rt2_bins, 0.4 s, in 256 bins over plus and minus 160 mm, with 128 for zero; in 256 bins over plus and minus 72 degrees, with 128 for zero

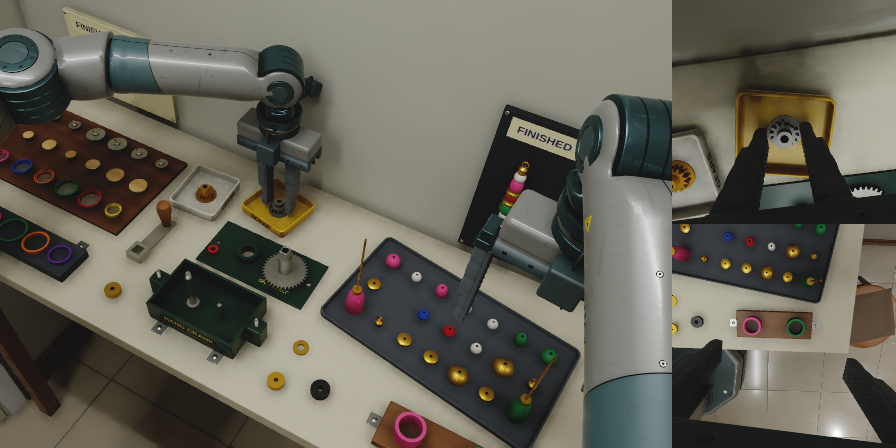R 523 -475 292, 0 0 -100, 0 -100 0, 128. L 722 -15 29, 0 0 -100, 12 -99 0, 34. Camera 136 -456 822, 57 32 -76, 55 -83 7

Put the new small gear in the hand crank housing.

0 128 128 128 128 128 128 0 128 128 137 128 128 128 187
